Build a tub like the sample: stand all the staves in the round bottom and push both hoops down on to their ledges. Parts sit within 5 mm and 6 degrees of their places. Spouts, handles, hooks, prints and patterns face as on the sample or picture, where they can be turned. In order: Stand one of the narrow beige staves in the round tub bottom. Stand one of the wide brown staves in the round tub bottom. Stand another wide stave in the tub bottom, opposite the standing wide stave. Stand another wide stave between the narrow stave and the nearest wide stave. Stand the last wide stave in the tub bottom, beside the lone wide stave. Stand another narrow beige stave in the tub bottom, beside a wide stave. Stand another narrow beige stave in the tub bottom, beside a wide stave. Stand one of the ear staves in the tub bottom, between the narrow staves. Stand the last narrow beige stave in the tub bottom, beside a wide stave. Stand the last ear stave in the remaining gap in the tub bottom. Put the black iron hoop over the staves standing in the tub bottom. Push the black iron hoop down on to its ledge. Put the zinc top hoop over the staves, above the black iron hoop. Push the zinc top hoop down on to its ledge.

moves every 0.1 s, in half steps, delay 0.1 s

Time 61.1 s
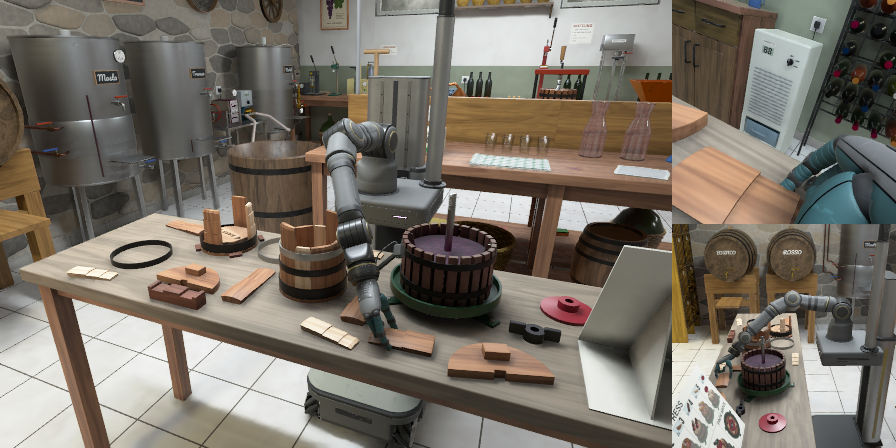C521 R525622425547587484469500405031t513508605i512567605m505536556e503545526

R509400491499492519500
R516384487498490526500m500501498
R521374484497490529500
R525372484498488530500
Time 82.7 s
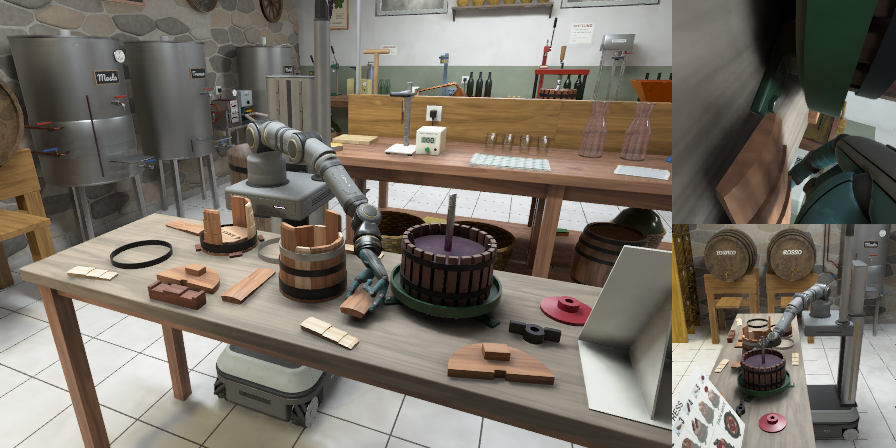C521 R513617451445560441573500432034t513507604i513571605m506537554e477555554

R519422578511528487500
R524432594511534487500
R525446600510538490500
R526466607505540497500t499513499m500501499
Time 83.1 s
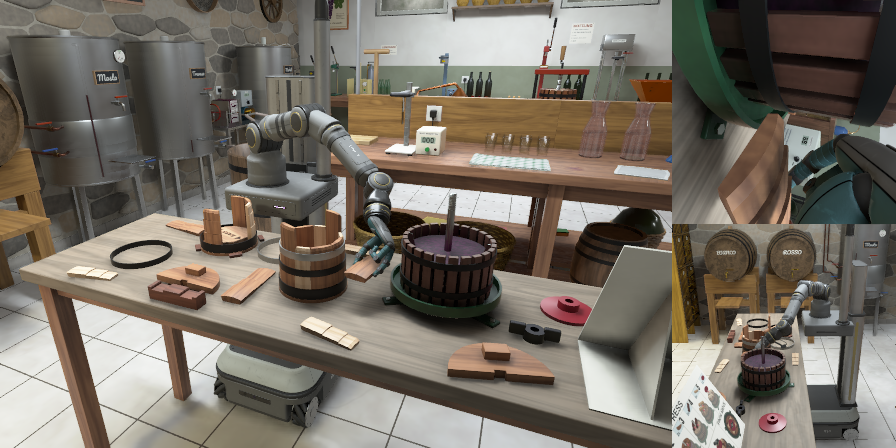C521 R517604466442568456560499420034t513507604i513571605m506537553e479537559

R525488609501540506500
R519522606495536516500
R511554592491528521500
R502578567492518518500
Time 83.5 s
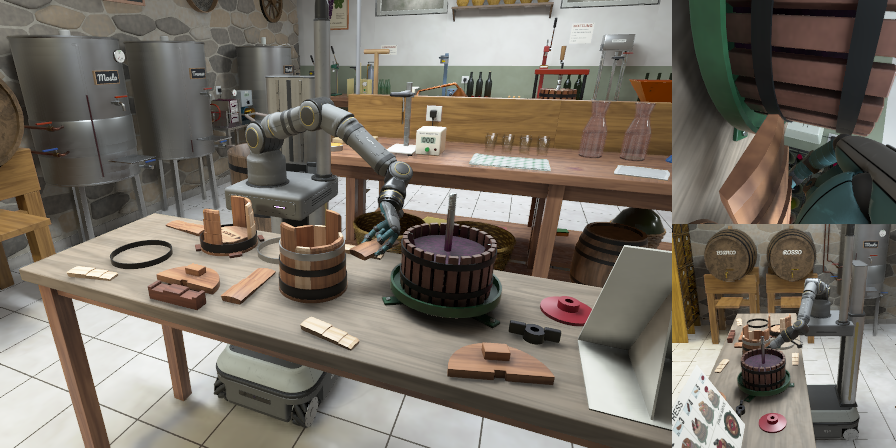C521 R521604486430565470539500408035t512507604i513571605m505538553e485533566

R498586542495510512500
R494576519
R495560507
R496540502
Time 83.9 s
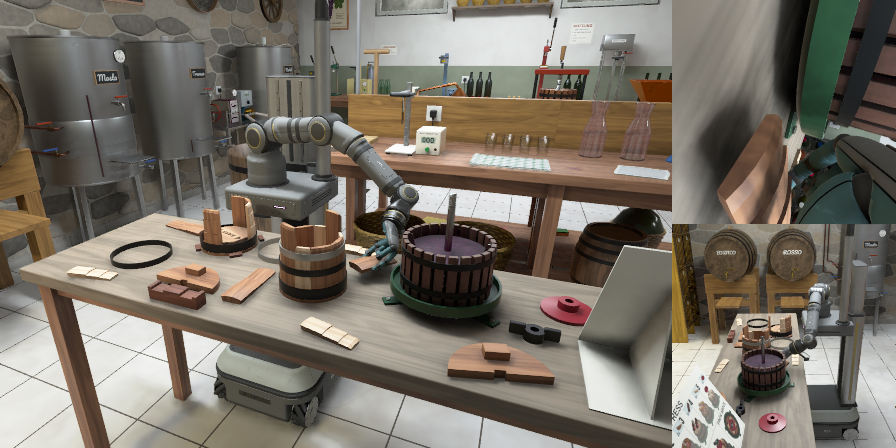C521 R520618494424558473533500406035t512507604i513571605m505538553e491545569

R498524501
hold
R497504499
R497500499
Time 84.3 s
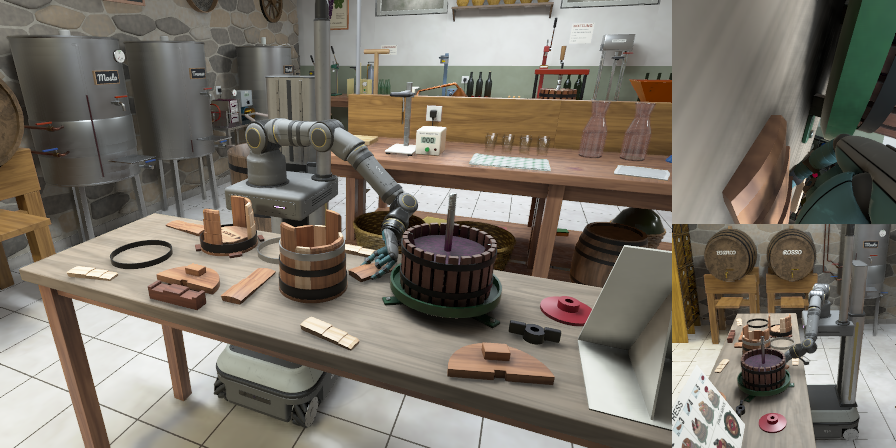C521 R520623494424559473533500406035t512507604i513571605m505538553e492549569

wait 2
Rt500506500i500492500
Rt500499500i500499500
Ri500501500
Rt500499500i500502500
Rt500499500i500502500
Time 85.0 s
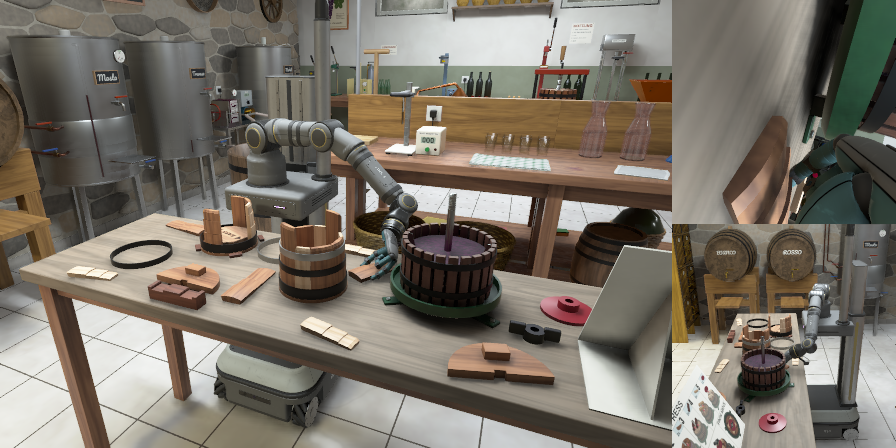C521 R520623494424559473534500406037t512505604i513572606m505538553e492549569

Rt500498500i500502500
Rt500492500i500508500m500499504
Rt500493500i500507500m500498506
Rt500495500m500499507
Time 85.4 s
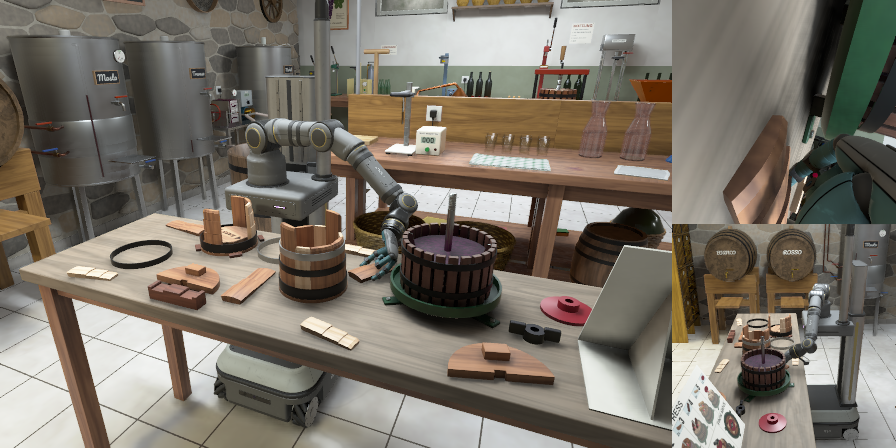C521 R520623494424559473534500406044t512500604i513578606m506537554e492549569

Rm500500505
Rm500500504
Rt500501500
R502496504503496496500
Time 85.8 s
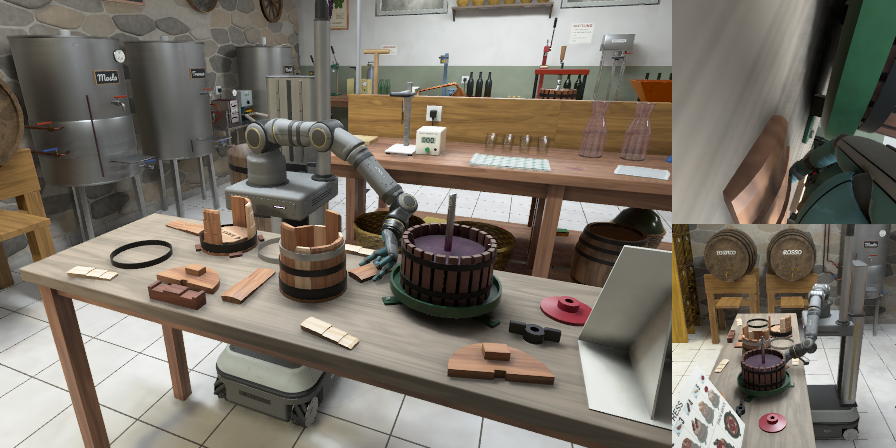C521 R520623494424559473534500406048t512497604i513581606m505536561e492549569

R509492509504488491500
R514490513507482487500
R516492517508478485500e487444500
R514494517508478485500
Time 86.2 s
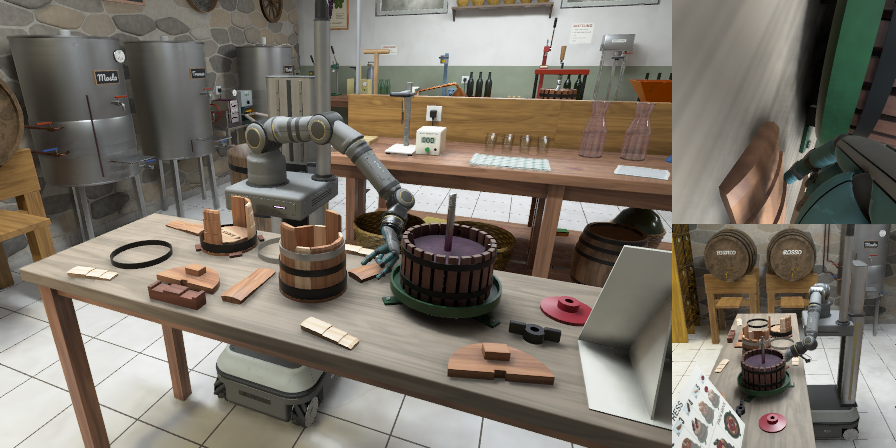C521 R522622496429564469541501409047t512498604i513581606m505536562e491544570

R513496516509478484500
R515498515509478484500
R516502517509478484500
R512504514507484487500
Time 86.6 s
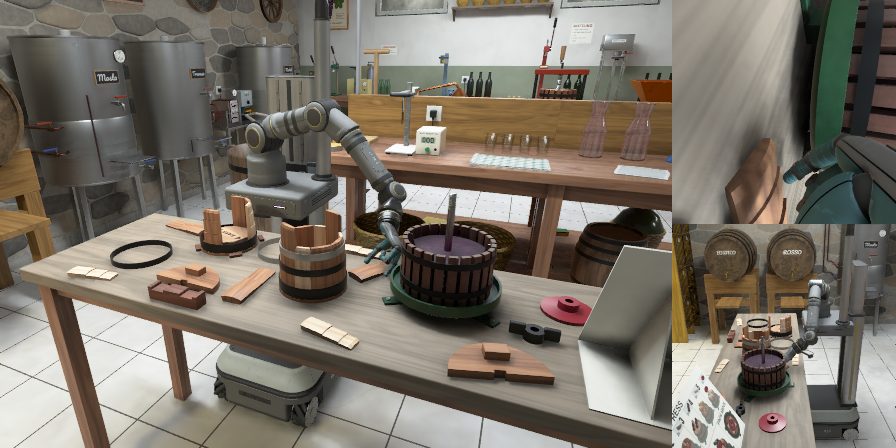C521 R526622499442572463554501416047t512498604i513581606m505536562e489535570

hold
R501500502
hold
hold
Rt500505500i500496500
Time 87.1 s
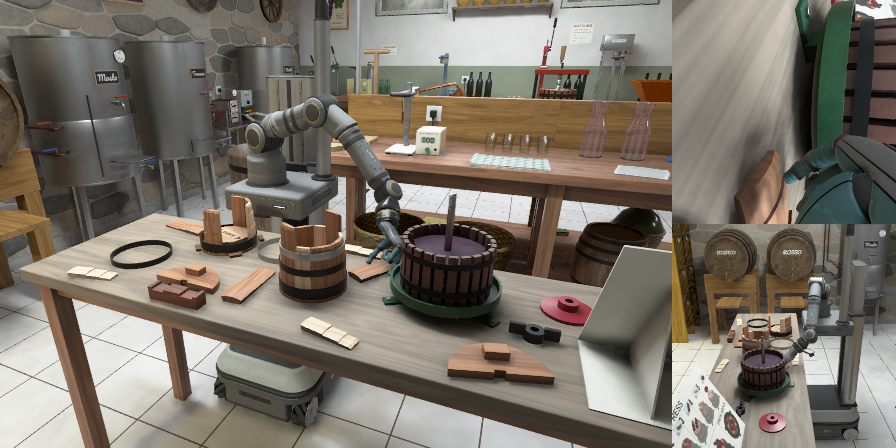C521 R528623500447575462558500419047t512498604i513581606m505536562e488532570

hold
R497498499500498500500t500505500i500496500
Rt500505500i500497500
Rt500505500i500496500
hold
Rt500504500i500497500
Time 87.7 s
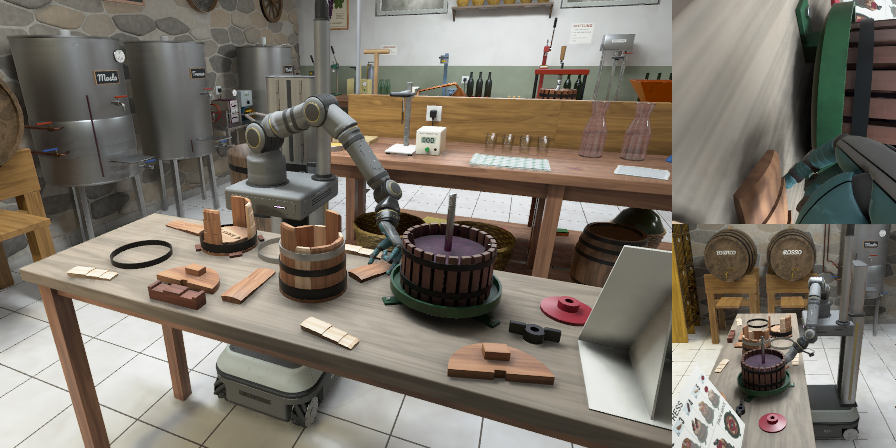C521 R527623500447575461559500419037t512505604i513575606m505536562e487531570

Rt500504500i500496500
hold
Rt500501500i500498500
Rt501508500i501492500m500500499
Rt501514499i501486499m500500497
Rt501516499i501485499
Rt501517498i501483498m500500497
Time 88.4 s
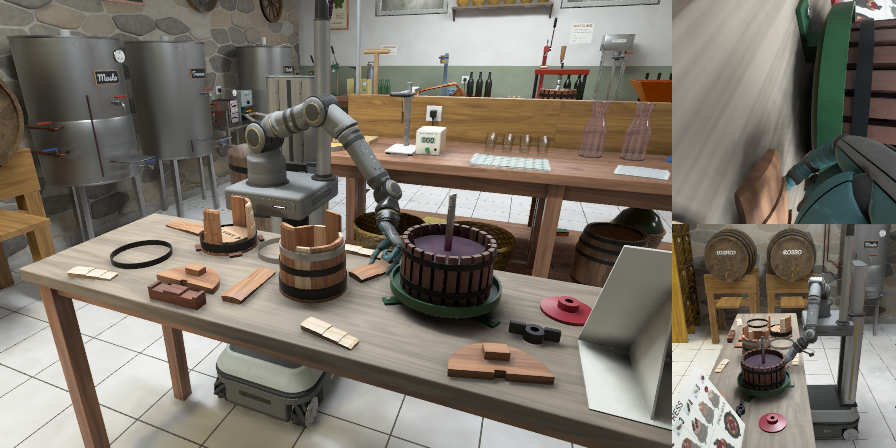C521 R527623500447575461559500419032t513509605i513571606m505536561e487531570

Rt501518497m500500497
hold
Rm500500497
hold
R498484501502502499500
R497458504504502498500t501516498i501483498m500500498
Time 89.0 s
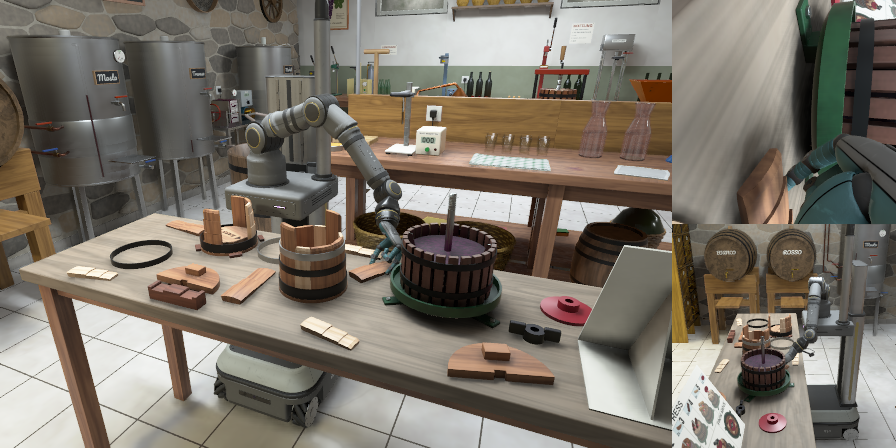C521 R527623500447575461559500419030t513510604i513570605m506536555e487531570

R491436512511506494500
R478428523522510490500
R467428536533516489500
R457428546536518487500m500501499
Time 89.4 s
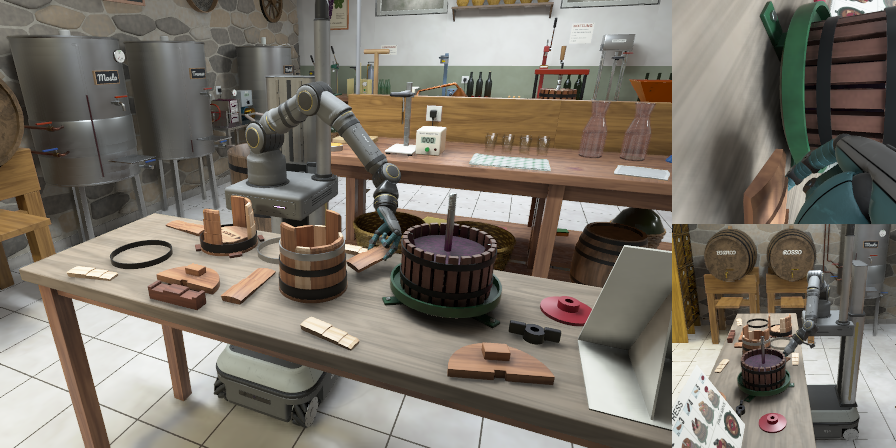C521 R525612503449581471555505417030t513510604i513570606m506536554e483523571

R449428553536518487500
R444428555537518485500
R438430554537518485500
R434434551537518485500
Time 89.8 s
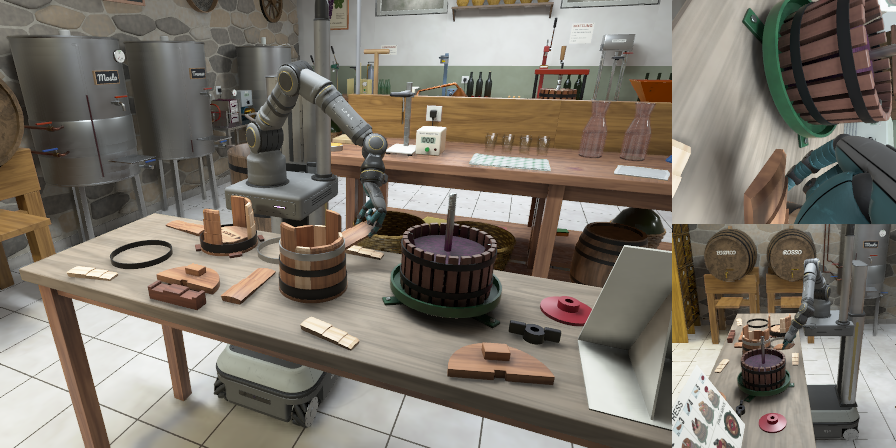C521 R516599514454589496547520414031t513510604i513570605m506537553e470509572

R432440550537518485500
R429444550538518482500
R424448548538518482500
R419450544537518480500
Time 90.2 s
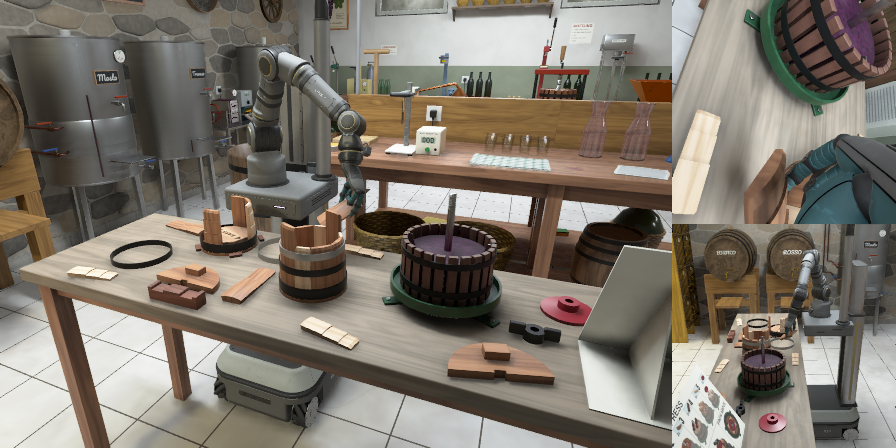C521 R504588524465591522541535416031t513510604i513570605m506537553e456499578

R417454540534516479500
R416456538533516477500
R412460539532516476500
R405462535533518473500
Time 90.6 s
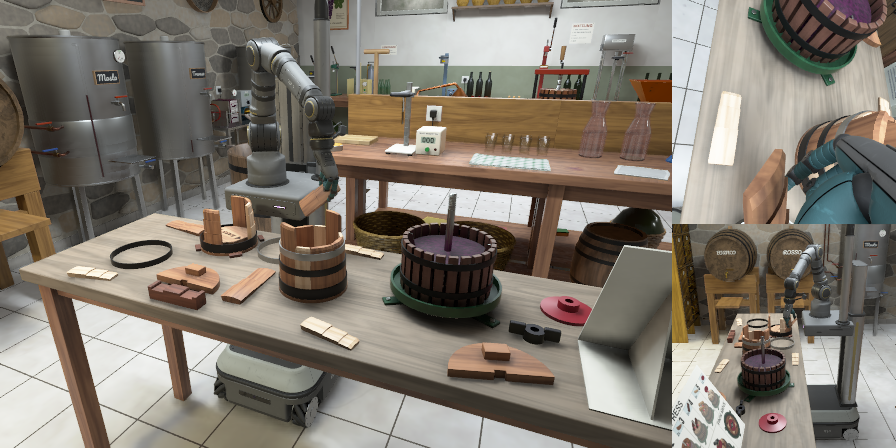C521 R489579532481588544538548421031t513510604i513570605m506537553e445493588

R397466533530518472500
R391470529529516470500
R385476528526516468500
R378480523520516466500
